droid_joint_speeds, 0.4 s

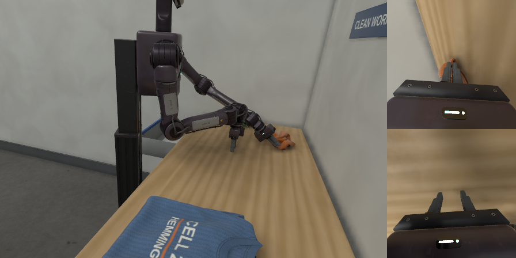R joints 3 -6 -19 97 -23 -103 -117, 432 -47 851, 0 -1 -100, 36 93 -1, 44. L joints 47 17 -70 54 -7 -21 -43, 719 53 833, 74 -27 -61, -46 45 -76, 3. Torso joints 800. Base. Camera 112 -1152 1372, 9 93 -36, 100 -7 7

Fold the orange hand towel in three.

[0.00, 0.00, 0.00, 0.01, 0.00, -0.01, 0.00, 0.60, 0.00, 0.00, 0.00, 0.00, -0.01, 0.00, 0.00, 1.00, 0.001, 0.000, 0.000, 0.000]
